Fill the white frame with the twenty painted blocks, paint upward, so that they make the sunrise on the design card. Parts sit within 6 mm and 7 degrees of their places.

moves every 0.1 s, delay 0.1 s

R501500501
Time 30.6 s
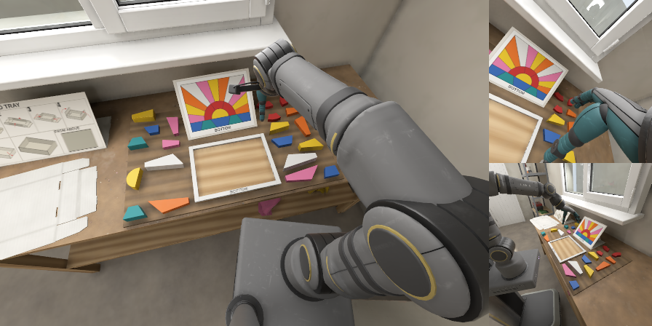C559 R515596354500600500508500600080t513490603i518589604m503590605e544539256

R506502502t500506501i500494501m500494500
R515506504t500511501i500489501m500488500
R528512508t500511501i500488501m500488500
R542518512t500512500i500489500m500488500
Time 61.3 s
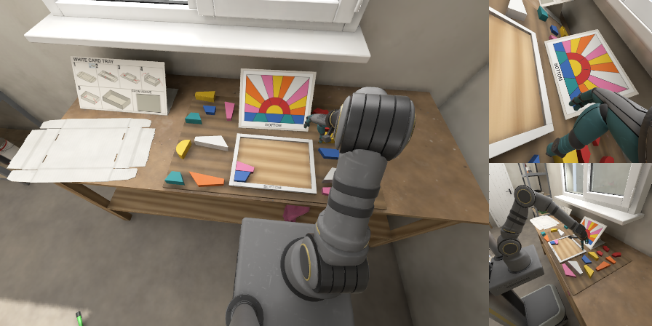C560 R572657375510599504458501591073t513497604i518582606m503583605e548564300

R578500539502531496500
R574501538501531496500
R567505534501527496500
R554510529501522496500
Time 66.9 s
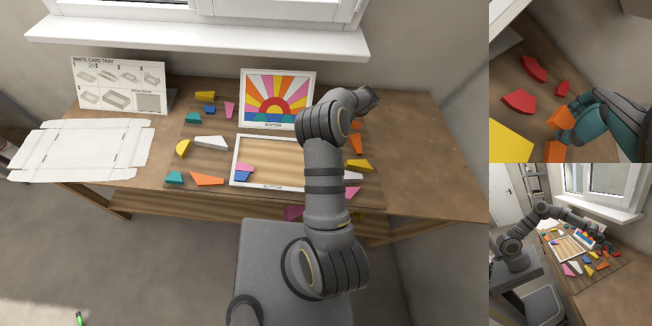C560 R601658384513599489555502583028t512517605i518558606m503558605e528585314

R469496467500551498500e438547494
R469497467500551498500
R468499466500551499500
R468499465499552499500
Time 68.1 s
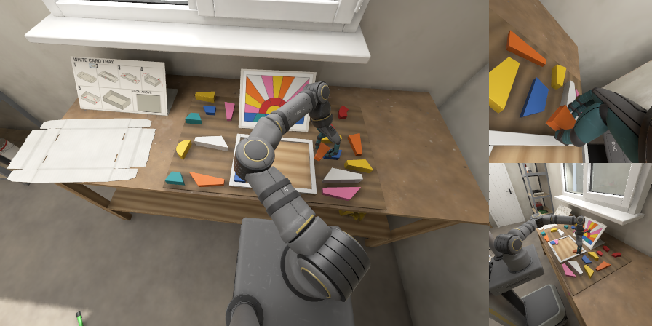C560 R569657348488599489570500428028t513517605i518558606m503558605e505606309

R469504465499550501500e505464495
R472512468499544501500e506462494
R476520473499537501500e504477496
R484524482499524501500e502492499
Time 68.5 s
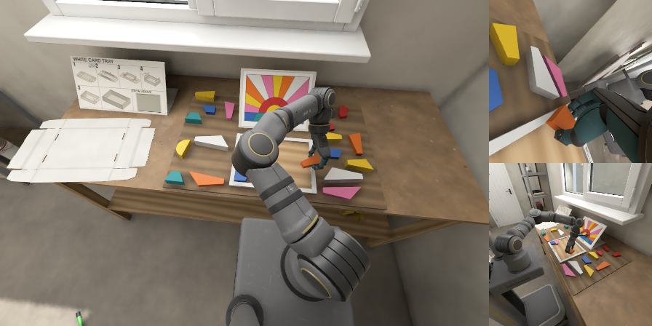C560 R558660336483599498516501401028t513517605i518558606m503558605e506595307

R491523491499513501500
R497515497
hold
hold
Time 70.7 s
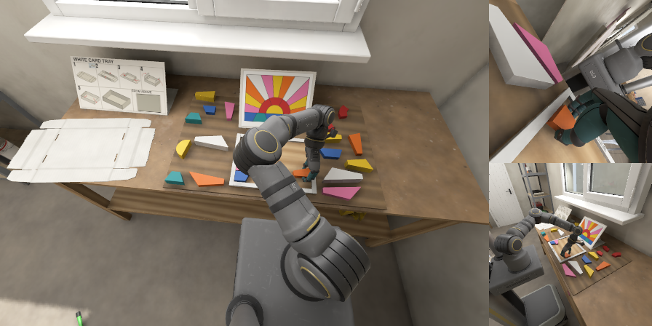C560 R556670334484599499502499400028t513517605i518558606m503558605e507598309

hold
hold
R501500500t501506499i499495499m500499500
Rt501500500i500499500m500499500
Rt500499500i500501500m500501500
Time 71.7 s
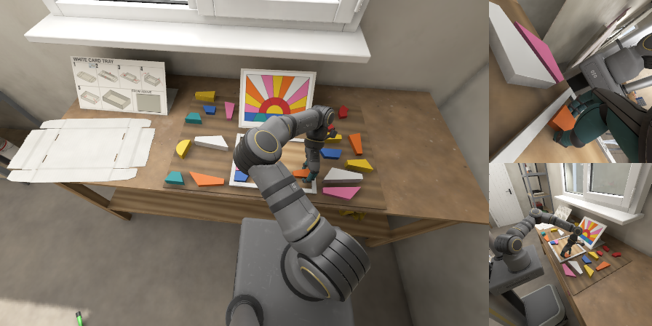C560 R556670334484599499502499400037t513513605i518562606m503562605e507598309

Rm500503500
hold
R500494500t500501500
R500484500
R506473504500495500500
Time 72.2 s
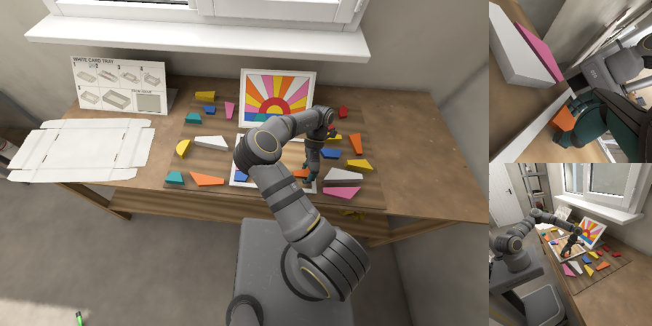C560 R556669334484599499502499400040t513513605i518565606m503565605e507597308

R518465511500487499500
R534468521500476497500
R549478531501464496500
R558490538502456495500e518510514
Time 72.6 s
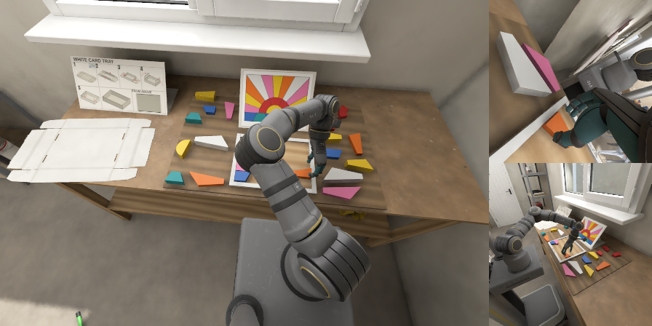C560 R565658339487599496525500403039t513513605i518565606m503565605e510594310

R563497542502452495500
R564499542503450495500
R565500542504450496500
R565500542505450496500
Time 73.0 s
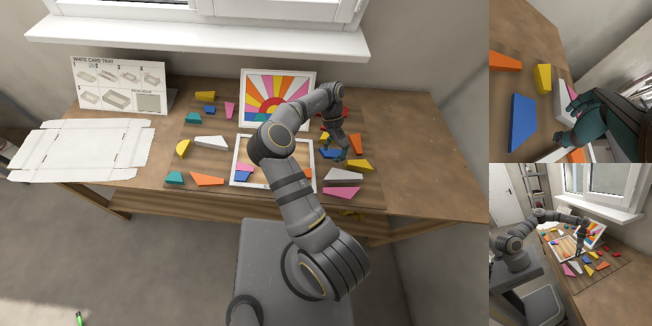C560 R583657352493600493568500427039t513513605i518565606m503565605e517597314

R565501542506450497500
R561503539506453497500
R555507534505459498500
R542512526505469498500e525499506
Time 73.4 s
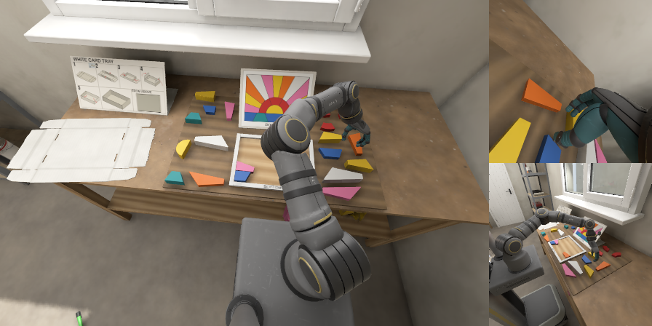C560 R607658367499600497598500480039t513513605i518565606m503565605e527595317

R526517517503480499500
R513515508
R505510503
hold
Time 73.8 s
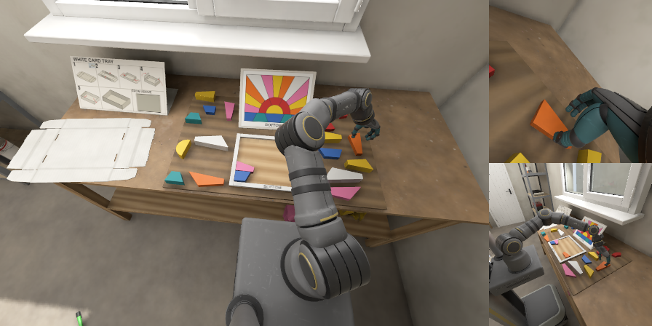C560 R613662372500600499600500497039t513513605i518565606m503565605e531596318

hold
R500500500501500500500
hold
hold
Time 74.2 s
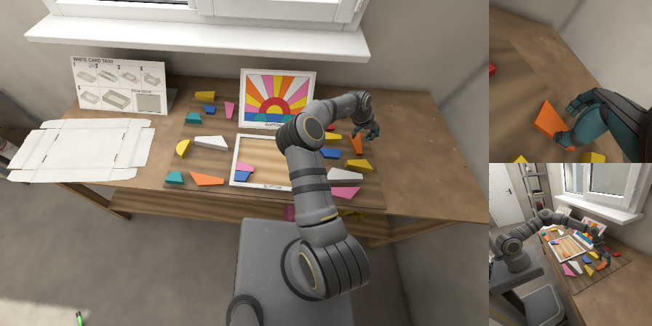C560 R614663372500600500600500497039t513513605i518565606m503565605e531596318

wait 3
Rt500496500i500505500m500505500
R500501500
R500505500t500496500
R500511500
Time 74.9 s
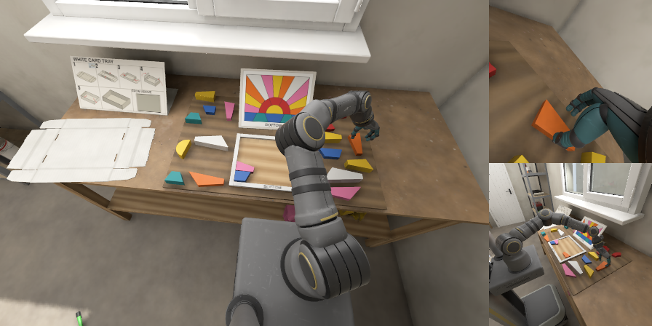C560 R613663372500600500600500497046t513510605i518569606m503569605e531596318

R501516500
R501520500
R500518500
R500515500
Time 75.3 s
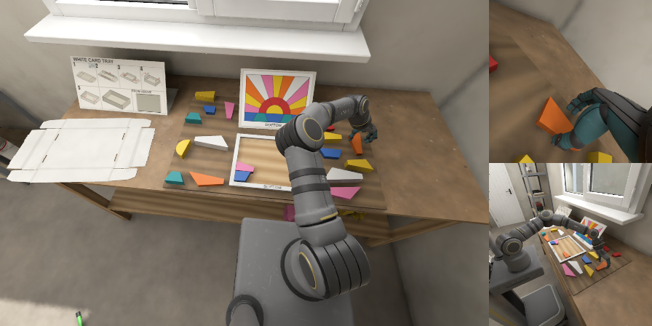C560 R614669372500600500600500497048t513509605i518570606m503570605e532599319

hold
hold
hold
hold
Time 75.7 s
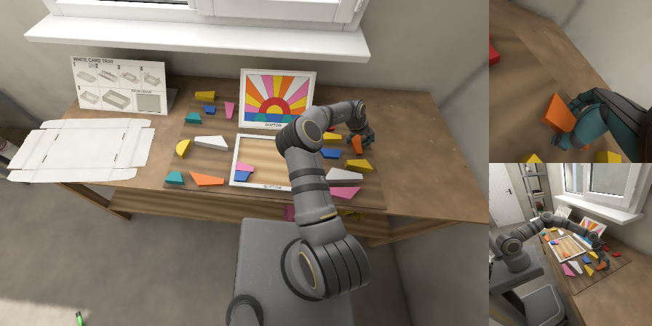C560 R613671372500600500600500497048t513509605i518570606m503570605e532600319

Rt500506500i500496500m500495500
hold
Rm500495500
Rt500505500i500494500m500495500
Rt500504500m500495500
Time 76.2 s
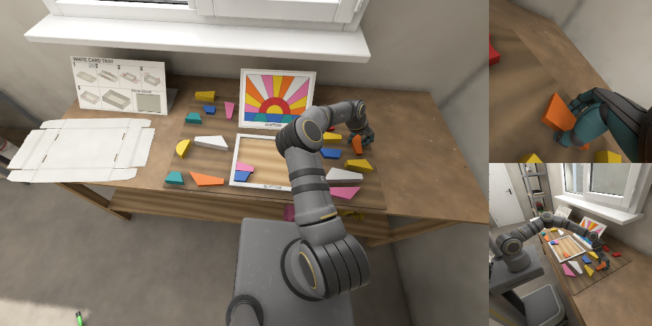C560 R613671372500600500600500497037t513515605i518566606m503564605e532600319

Rt500504500i500494500m500495500
Rt500499500i500499500m500495500
Rt500503499i500496499m500499499
Rt500508498i500494498m500499499
Rt501513497i500492498m500499499
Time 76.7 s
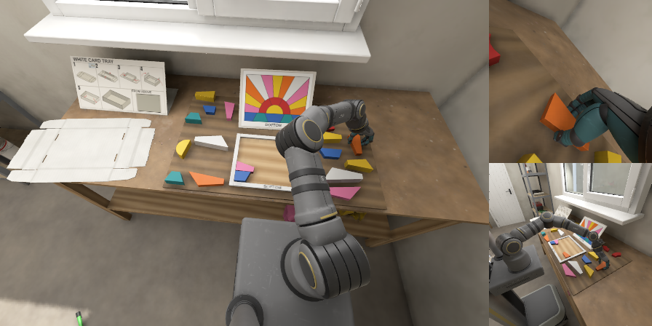C560 R613671372500600500600500497034t513515605i518562606m503561605e532600319

R500495500t501513498m500498500
R501486500m500497499
R497474500t501511498
R492462499500501500500
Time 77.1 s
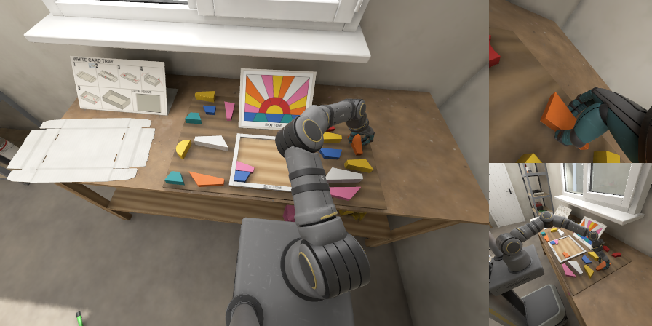C560 R613669372500600500600500497032t513517604i518562605m503561605e531598319

R475461497500503500500
R454471494500507500500
R435484493499509500500e451495482
R425493492499510500500e447502479
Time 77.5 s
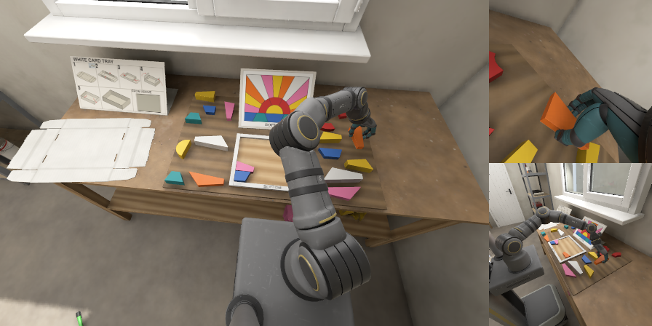C560 R603658371500600501600500493032t513517604i518562605m503561605e521592314

R422498491499510500500
R422500491500511500500
R422500491499511500500
R421500491499511500500
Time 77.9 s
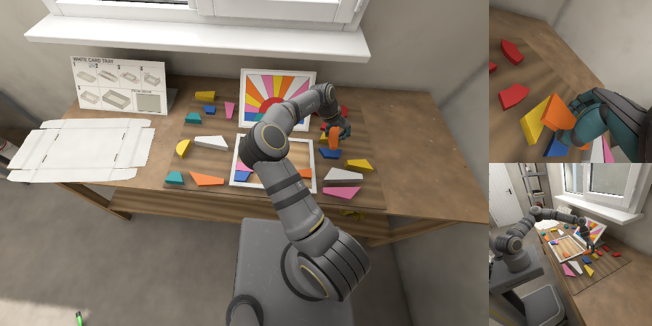C560 R574657367501600501598499480032t513517604i518562605m503561605e505594306

R422501491499511501500
R423503491499510501500e473509477
R432509492500509501500
R444518494500507500500
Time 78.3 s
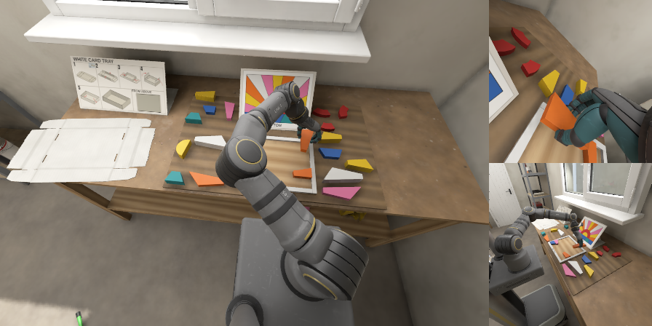C560 R548657364500600500595500468032t513517604i518562605m503561605e495596297

R462523496499506500500
R479523498
R492517499
hold
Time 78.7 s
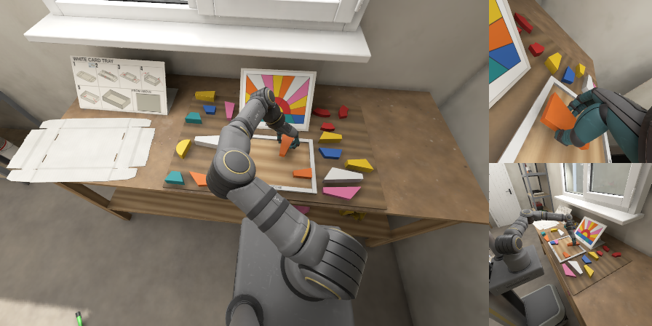C560 R539664363501600500593499464032t513517604i518562605m503561605e493600296

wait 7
R501500500
hold
hold
R501500500
R501502500501501501500
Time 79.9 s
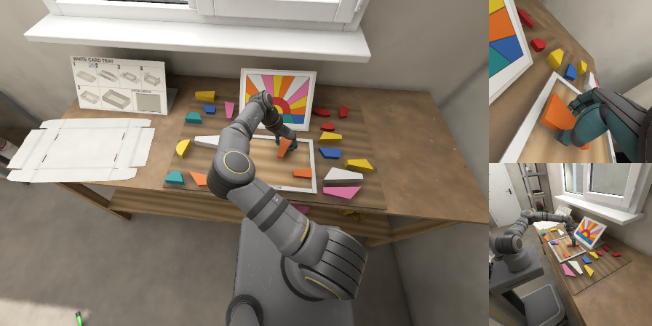C560 R538666363500600499593499463032t513517604i518562605m503561605e493600296

R501503500
R501505500500502501500
R501505500
R501506500
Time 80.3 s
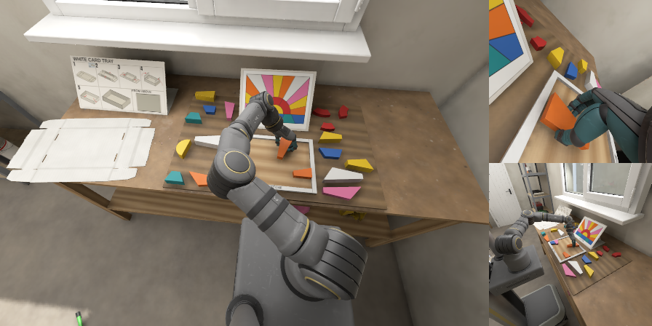C560 R538667363500600500592500462032t513517604i518562605m503561605e493601297

R501505501
R501505501
R501504500
Rt502511498i499492499
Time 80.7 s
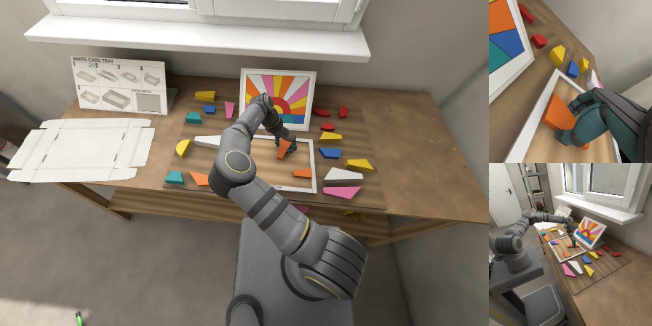C560 R538669363500600499592500462032t513517604i518562605m503561605e494602298

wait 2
Rt501506499i500496499m500499500
Rt499500500i501500500m500499500
Rt500499500i500501500m500501500
Rt500498500i500502500m500502500
Rt500498500i500502500m500503500
Rt500497500i500503500m500503500
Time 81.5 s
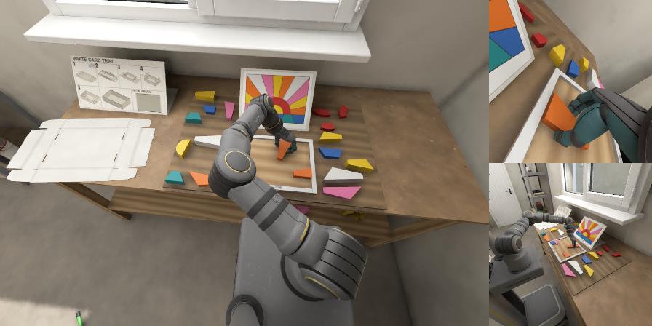C560 R538669363500600499592500462038t513514604i518565605m503564605e493602297

Rt500497500m500503500
Rm500503500
Ri500501500
hold
R500494500
R500485500
R506474503501499500500
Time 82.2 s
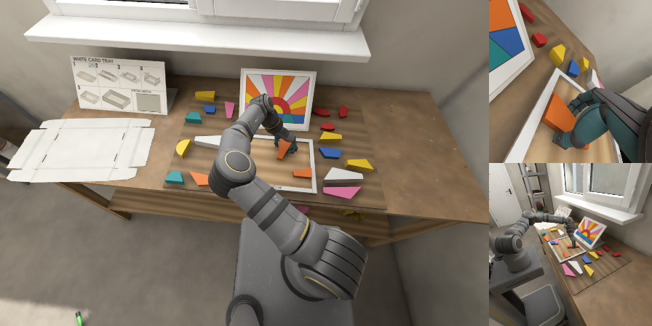C560 R538667363500600499592500462042t513512604i518567605m503567605e493601297

R517466509502497498500
R534468518505494497500
R551479528508490495500
R564489535510486495500e517501518
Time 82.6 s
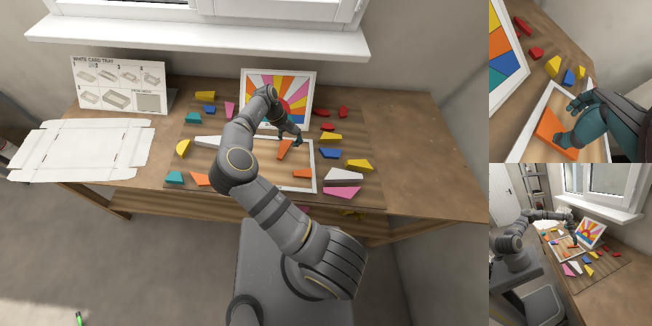C560 R545658367502600503594500466042t513511604i518567605m503567605e496597299

R570496538512482494500
R573499540513479495500
R573500541513478495500
R572500542513480496500
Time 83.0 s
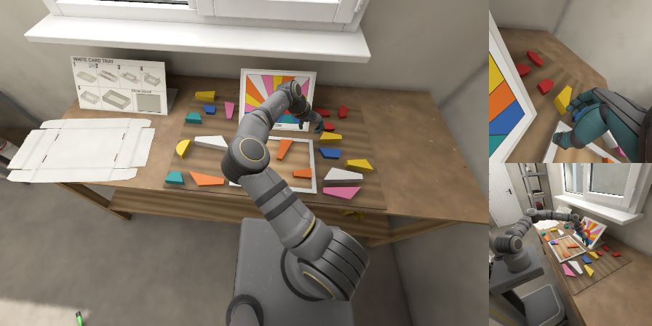C560 R571657382505598519599497489042t513511604i518567605m503567605e505597307

R570500544513485497500
R568500546513491497500
R566501548512496498500
R561504546511500498500
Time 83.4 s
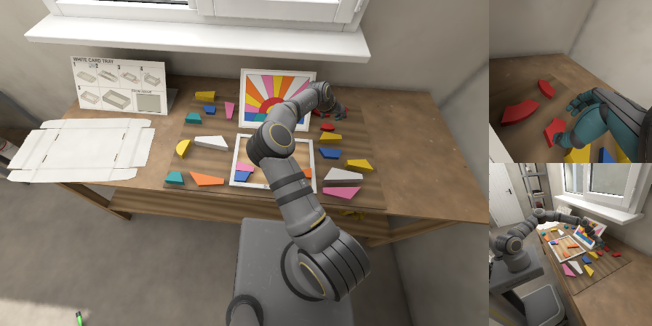C560 R591657396505595531600495501042t513511604i518567605m503567605e522599317

R553509540509501499500
R539514529507501499500
R523517517
R510515508
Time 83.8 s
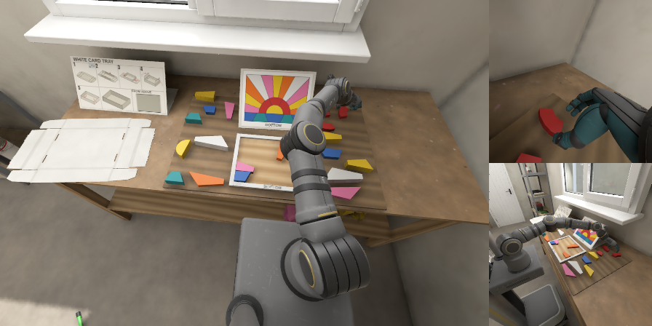C560 R608660409507592539600493500042t513511604i518567605m503567605e540609321

R503510503
hold
hold
hold
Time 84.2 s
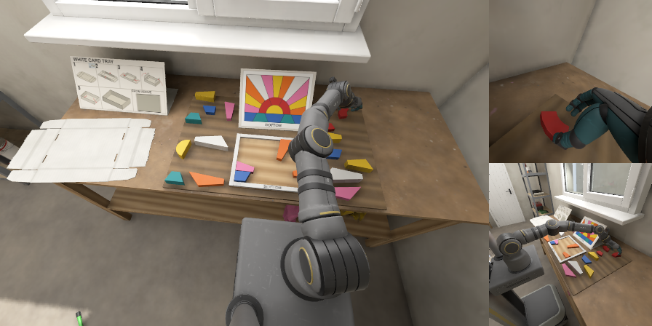C560 R609663411507591540600493500042t513511604i518567605m503567605e542611322

hold
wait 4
R501505500t500498500i500502500m500502500
R501511501
R501518501
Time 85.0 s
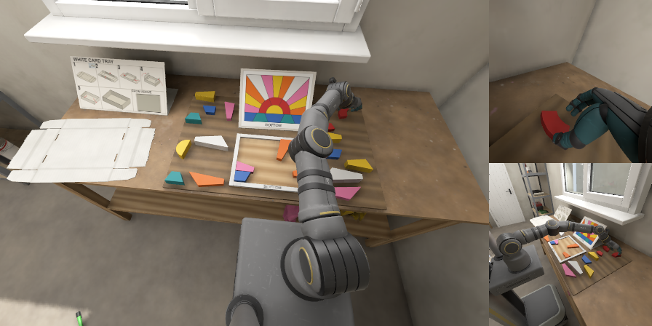C560 R609664411507591540600493500045t513510604i518568605m503568605e542612322

R501521500
R500519500
R500515499
hold
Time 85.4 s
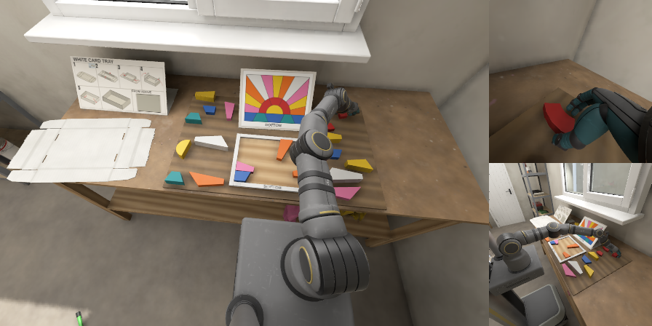C560 R609671411507591540600493500046t513510604i518568605m503569605e544615322

R501504499
hold
hold
hold
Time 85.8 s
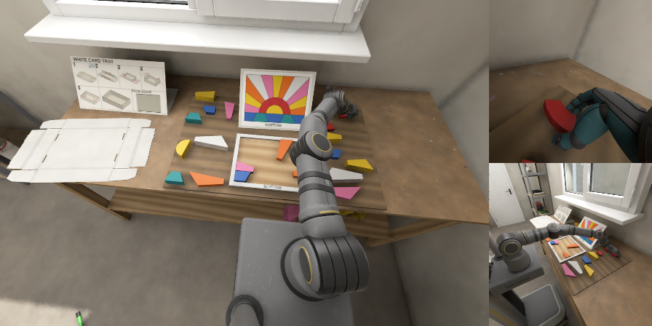C560 R609672411506591540600493500046t513510604i518568605m503569605e544616322

Rt500504500i500497500m500497500
Rt500506500i500495500m500495500
hold
Rt500505500i500495500m500495500
Rt500504500i500495500m500495500
Rt500504500i500495500m500495500
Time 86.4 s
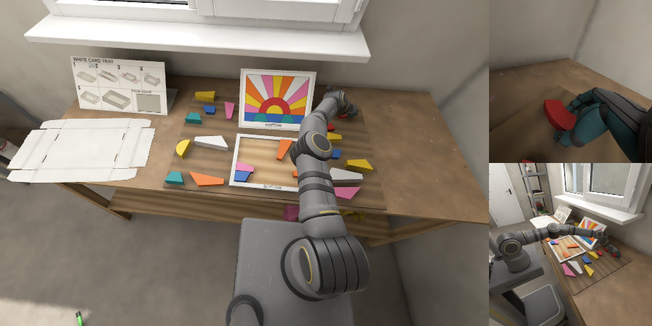C560 R609672411507591540600493500034t513516604i518563605m503563605e544616322

Rt500499500i500499500m500495500
Rm500495500
Rt500504499i500497499m500500499
Rt500510499i500494499m500500499
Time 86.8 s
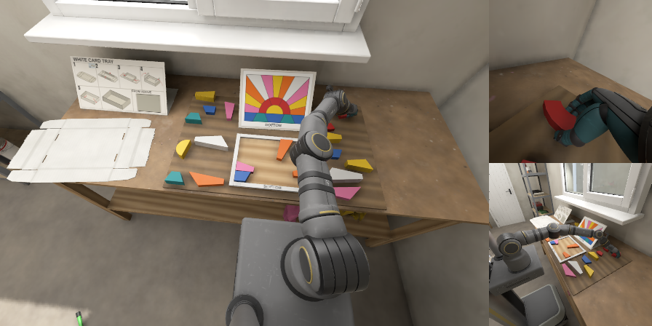C560 R609672411507591540600493500032t513515605i518561606m503558605e544616322

Rt501514497i500492498m500499499
Rt501512498
R500498500m500496499
R500490500
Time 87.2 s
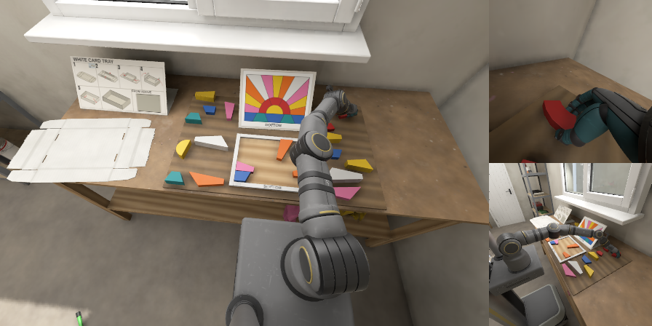C560 R609672411506591540600493500030t513518604i518560605m503560605e544616322

R500479499500499500500i499492499
R498465496500494500500e484473499
R494457492500487500500e476459496
R486464484500475500500e478437490
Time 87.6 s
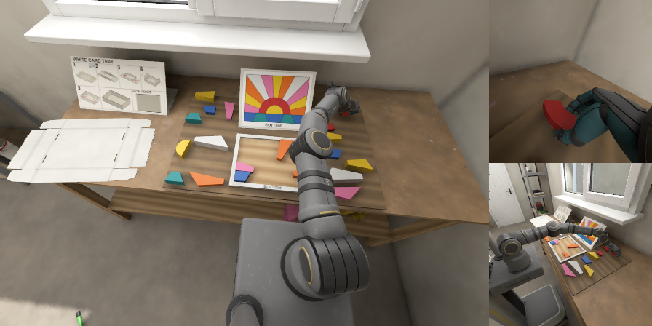C560 R609664410505591541600493504030t513517604i518560606m503560605e539608321

R480480477500465500500
R476494474499461500500
R475500477499462500500
R476499480499464500500e570445460
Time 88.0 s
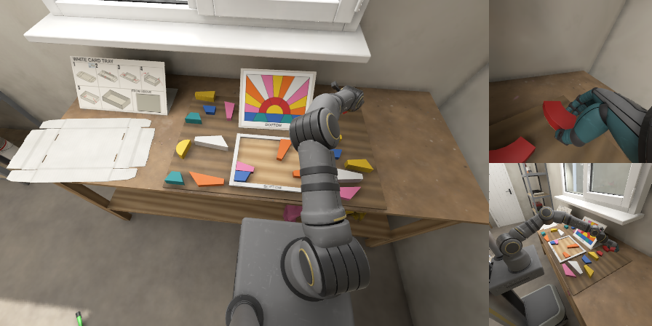C560 R603658403489591539591493540030t513517604i517560606m503559605e545581313

R478496482500465500500e576463457
R480494483501466499500e572479457
R480494482501465500500e565491459
R478494480501460500500e555500464
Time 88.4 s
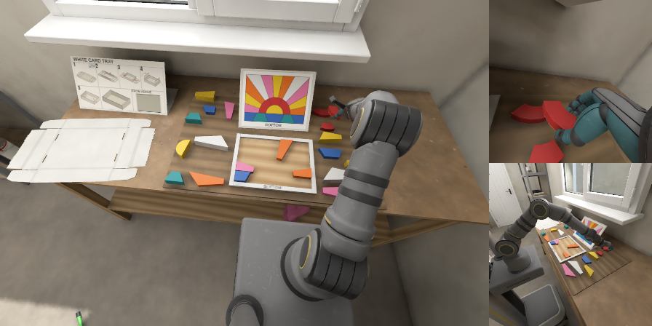C560 R593658395474592530564493576030t513517604i517560606m503559605e569572300

R476496477501455501500e543505471
R474498474501452501500
R473499473500452502500
R472500473500452502500
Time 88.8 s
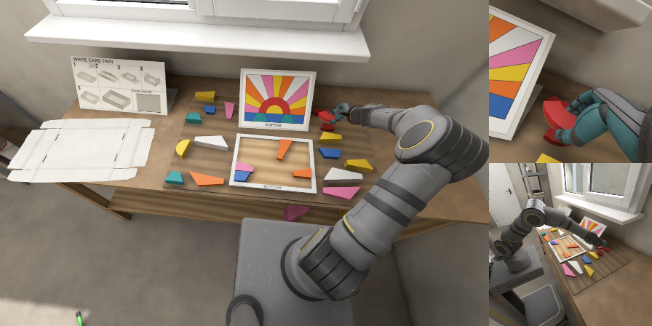C560 R584657388464592516523492597029t513517604i517560606m503559605e580573292

R471500473499452502500
R472502472499452501500
R471501472499451501500
R471501472499451501500
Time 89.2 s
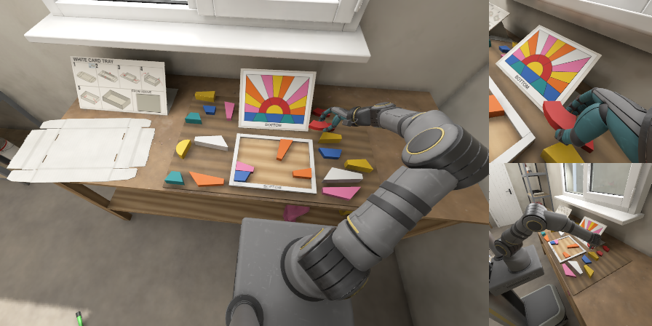C560 R574656378461592494468492594030t513517604i517560606m503559605e583577294

R470501473498452501500
R470502472498452501500
R470501472498452500500
R469501471498452500500
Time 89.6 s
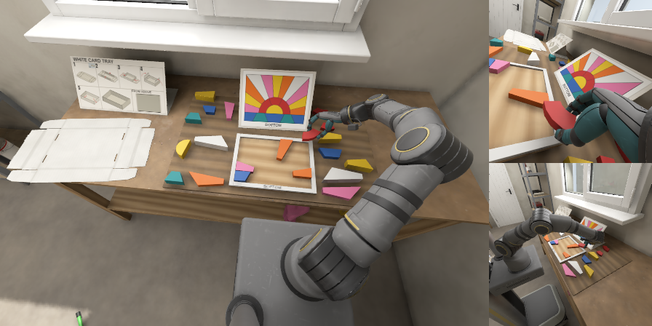C560 R562657367472592472418492557030t513517604i517560606m503559605e581583300

R469501471498452500500
R469501471498452500500
R469501471499451500500
R469501471499451500500
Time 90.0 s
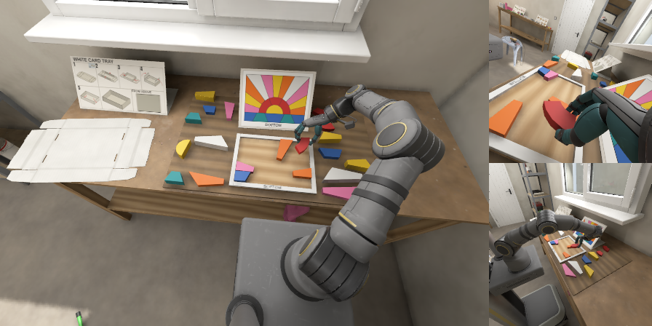C560 R553657359489592462401493511030t513517604i517560606m503559605e575585306

R468501471498452500500
R469502471498453499500
R470504471498455499500
R473509474499459499500
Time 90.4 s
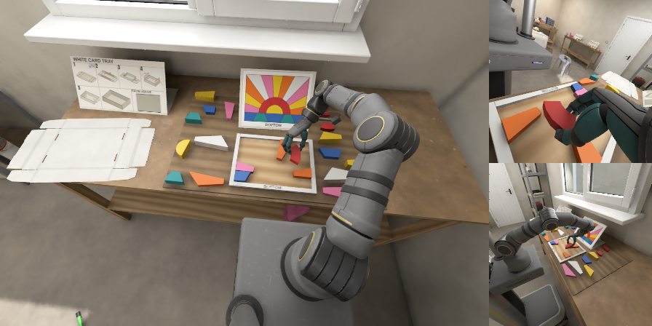C560 R543657349512592462410493456030t513517604i517560606m503559605e566585310

R478514479499467500500e476499509
R487517487499479500500
R494517493500489500500
hold
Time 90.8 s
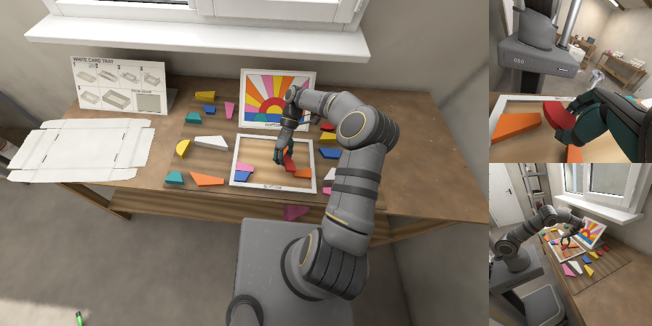C560 R536663342525591468433493426030t513517604i517560606m503559605e560585313

R500505499500499500500
R500501500
hold
hold
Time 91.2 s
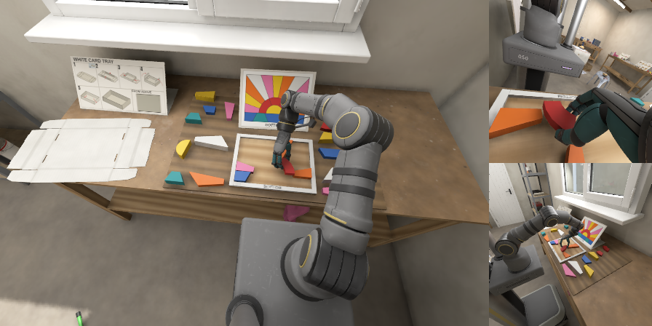C560 R536664342525591468433493426030t513517604i517560606m503559605e559586313

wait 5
R500500500499500499500
R500501500499501498500
R500501500498501497500
R500502500
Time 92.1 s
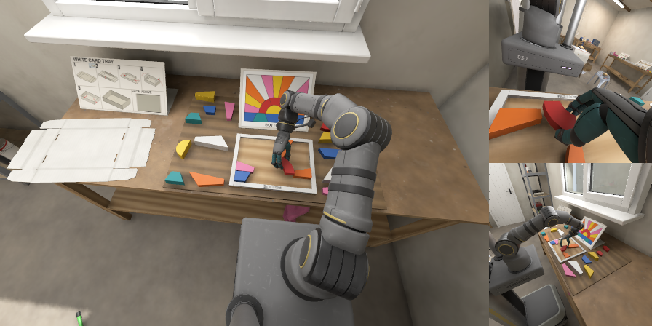C560 R536664342527590466433493427030t513517604i517560606m503559605e559586314

R500503500498501498500
R500505501
R501506501
R501506501
